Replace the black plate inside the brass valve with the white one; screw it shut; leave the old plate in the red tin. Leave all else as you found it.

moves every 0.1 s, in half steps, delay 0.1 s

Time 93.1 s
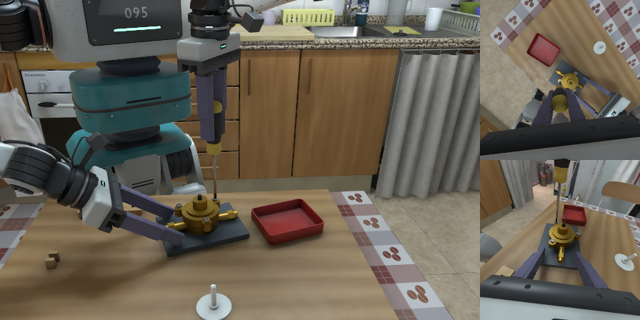C527 R471613403575560528535500406076e351544390 L489570416500600500453500412028e543505468

L501496498500578500500
L501500498500602500500
L501502498500612500500e502514496
L503502499501616498500
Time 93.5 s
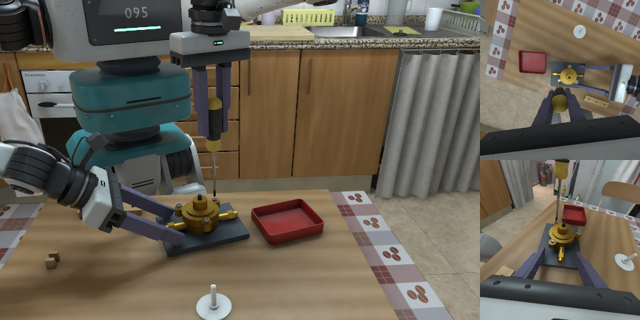C527 R471613403575560528535500406076e351544390 L489570416500600499406499465028e544508468

L501502498501616498500
L501502498500608500500e503512499
L501502498500592500500
L501508498500556500500
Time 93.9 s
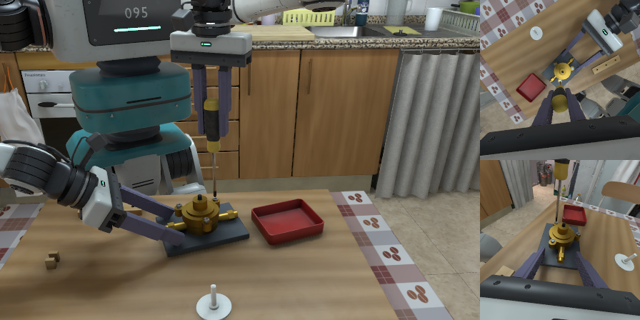C527 R471613403575560528535500406076e351544390 L490570416500600500407500536028e544511467

L501516498500512500500
L501512498500462500500
L500506500500420500500
L500506500500396500500e500486504
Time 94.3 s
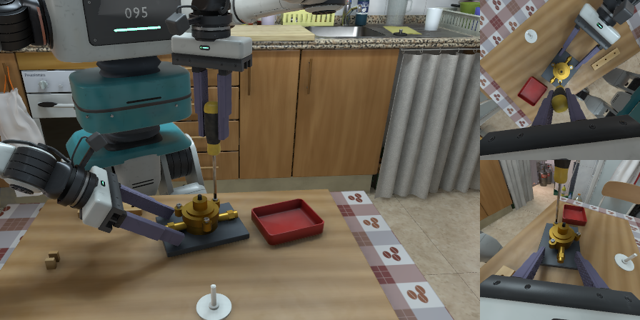C527 R471613403575560528535500406076e351544390 L490571416500600500405500532028e545512467

L501506498500386500500
L501506498500382500500
L501504498500382500500e498484504
L501506498500390500500
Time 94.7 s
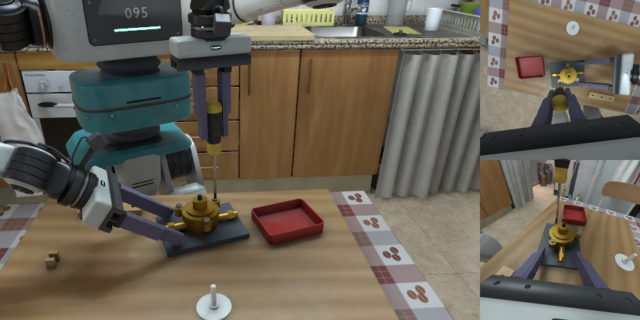C527 R471613403575560528535500406076e351544390 L489571416500600499414500449028e544509467

L501506498500404500500
L501506498500444500500
L501506498500480500500
hold
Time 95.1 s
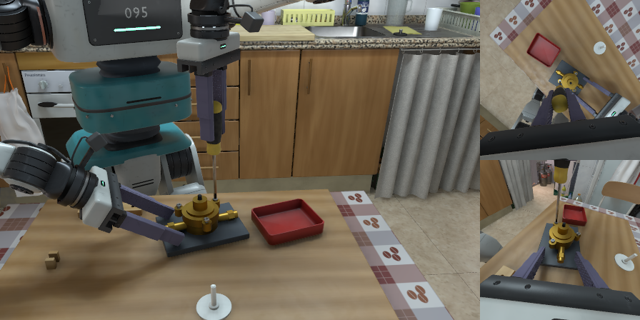C527 R471613403575560528535500406076e351544390 L489571416500600500455500411028e544507468

hold
L501496498500494500500
L501488498500498500500e498488504
L501488498500536500500e501494503
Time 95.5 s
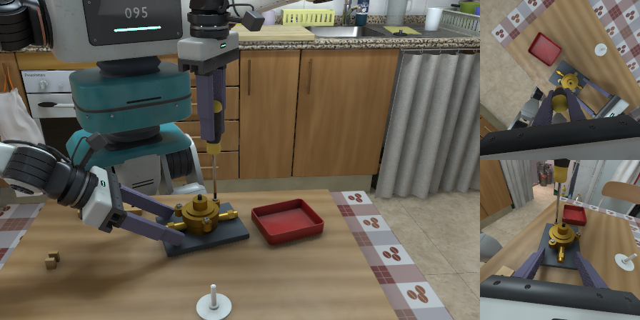C527 R471613403575560528535500406076e351544390 L489570416500600499457500410028e543506468

L500496500500580500500e503508499
L503500499500606500500
L503500499500614500500
L501500498501616498500e500514496
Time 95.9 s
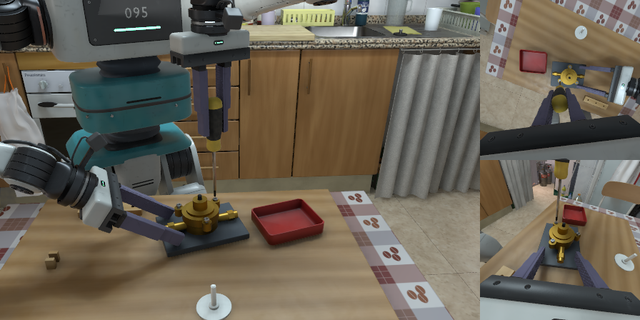C527 R471613403575560528535500406076e351544390 L490569416500600499407499462028e544509468

L501502498501616498500
L501500498501616498500
L501502498500618500500e500512496
L501502498500618500500
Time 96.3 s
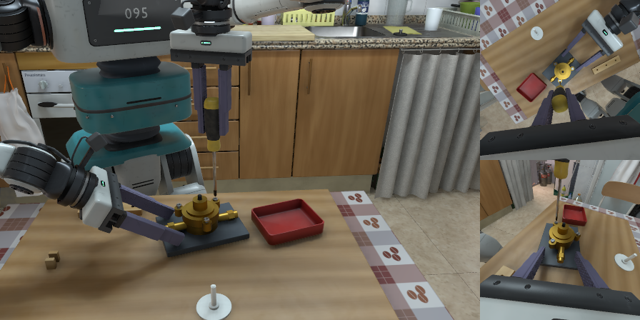C527 R471613403575560528535500406076e351544390 L490570416500600500413500549028e544512467

L501500498500616500500
L501502498501616498500
L501500498501618498500e499508497
L501502498500618500500
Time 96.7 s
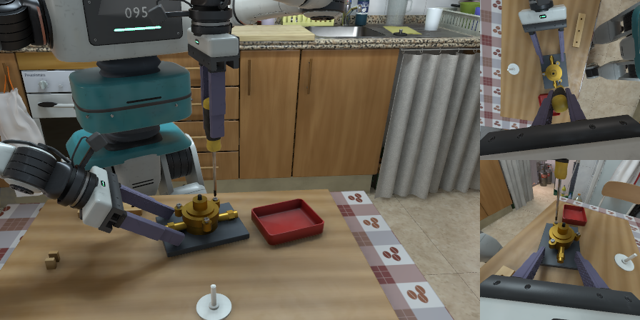C527 R471613403575560528535500406076e351544390 L490570416500600500473500596028e544515466

L500500496500616500500
L501500498500616500500e499508497
L501502498500616500500
L499502497500616500500
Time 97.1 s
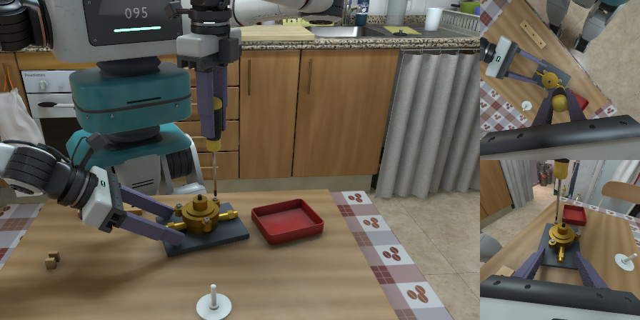C527 R471613403575560528535500406076e351544390 L490570416500600500558500581028e544517465

L499500497500618500500e500500500
L501500498500618500500e502482505
L500500500500616500500
L498500499500610500500e502504501
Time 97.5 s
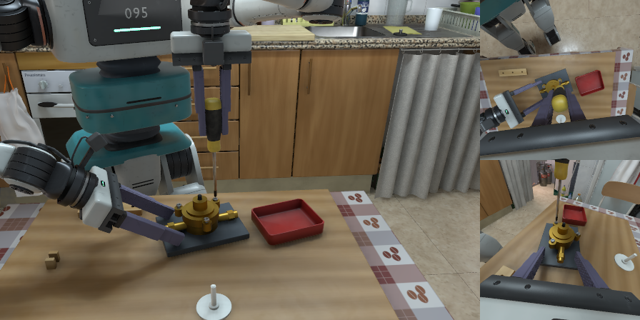C527 R471613403575560528535500406076e351544390 L489570416500600500600500494028e544517465

L500504500500598500500
L501510498500560500500
L501514498500514500500
L501510498500462500500
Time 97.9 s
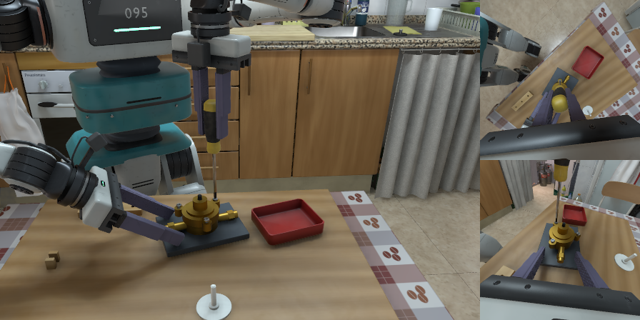C527 R471613403575560528535500406076e351544390 L489571416500600499587500451028e544519465

L501506498500420500500e501490503
L501506498500398500500
L501506498501386503500
L501506498501382503500
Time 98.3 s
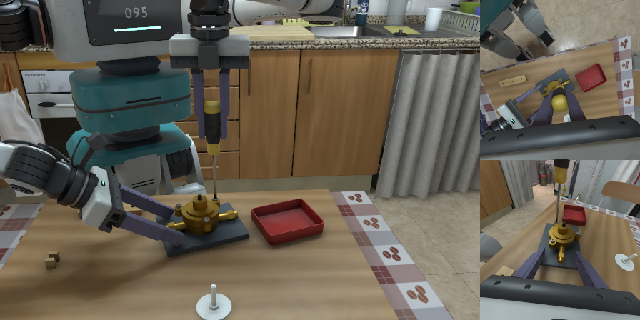C527 R471613403575560528535500406076e351544390 L489571416500600499598500520028e544517466

L501506498500382500500e499488502
L501506498500382500500
L501506498499382502500
L501504498499382502500e502486505
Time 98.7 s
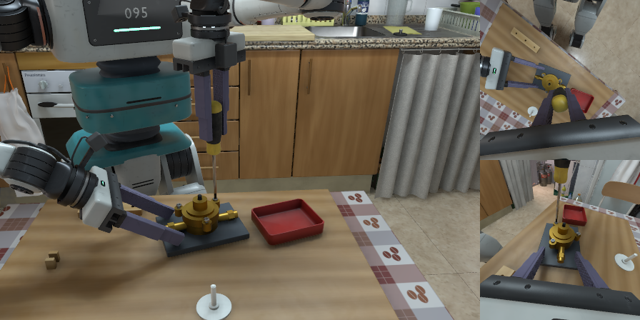C527 R471613403575560528535500406076e351544390 L490571416500600499546500589028e544515466

L501504498500382500500
L500506500500380500500
L500506500499380502500e500486504
L501506498499382502500
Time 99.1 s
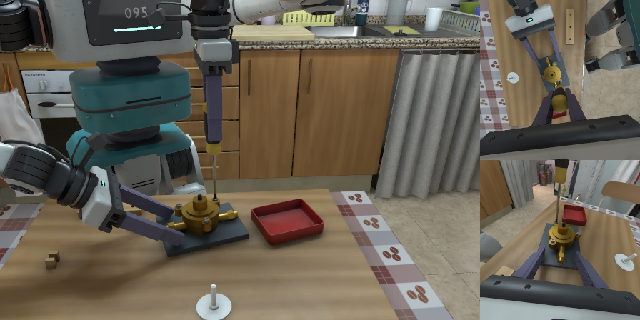C527 R471613403575560528535500406076e351544390 L490571416500600499458501591028e544511467

L501506498502382501500
L501504498502382501500e498484504
L500504500500382500500
L500506500500382500500
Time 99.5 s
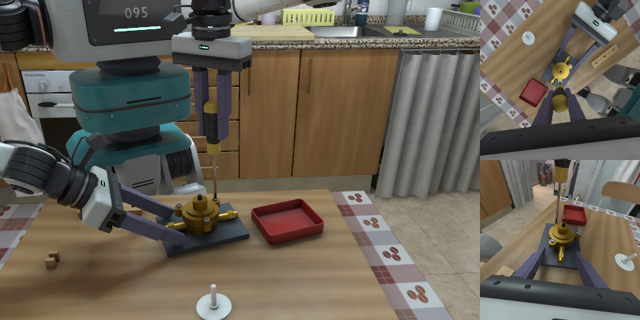C527 R471613403575560528535500406076e351544390 L490571416500600500403500524028e544508468

L500506500500384500500
L499506497500382500500
L499506497500384500500
L501506498499392502500
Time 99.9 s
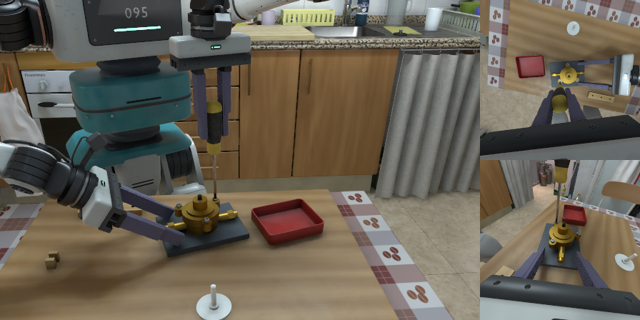C527 R471613403575560528535500406076e351544390 L489571416500600500421500439028e543505468

L501504498499406502500
L501506498500444500500e496488503
L501506498500480500500
hold
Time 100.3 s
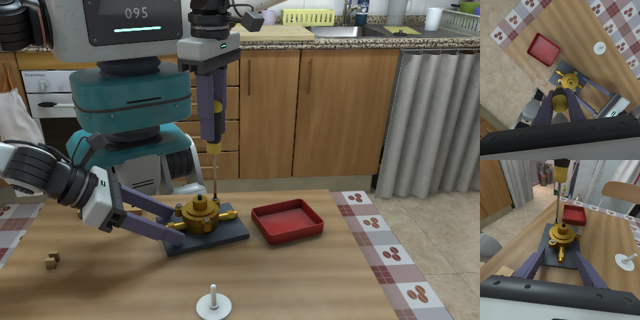C527 R471613403575560528535500406076e351544390 L489571416500600499455500411028e543504469

L501506498
L501504498
L501496498500496500500
L501488498500498500500
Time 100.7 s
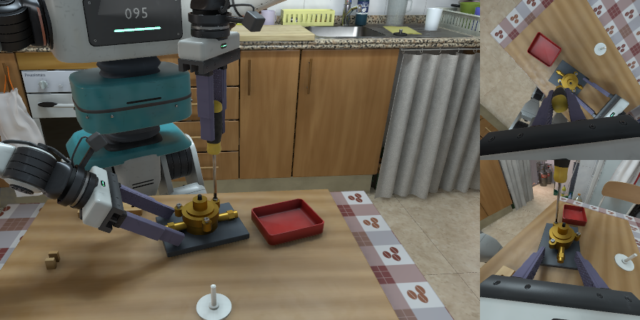C527 R471613403575560528535500406076e351544390 L489571416500600499457499410028e543503469

L501488498500536500500
L498496499500582500500
L501500498501606498500e503516495
L501500498501614498500
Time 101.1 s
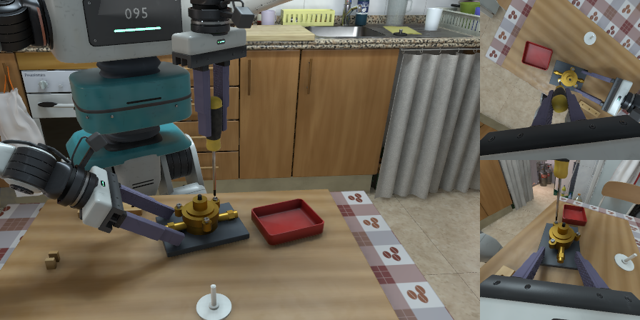C527 R471613403575560528535500406076e351544390 L489569416500600499418500443028e544505469

L501502498501616498500
L501502498500616500500e504516497
L503500499500616500500
L501500498500616500500
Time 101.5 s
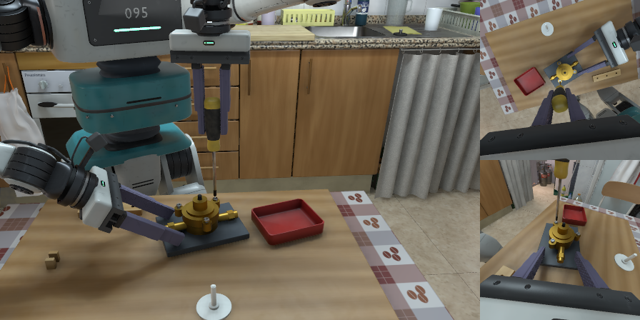C527 R471613403575560528535500406076e351544390 L490569416500600499401500517028e544508468

L501502498501618498500e500512496
L501502498501618498500
L501502498500616500500
L501500498500616500500e501512498
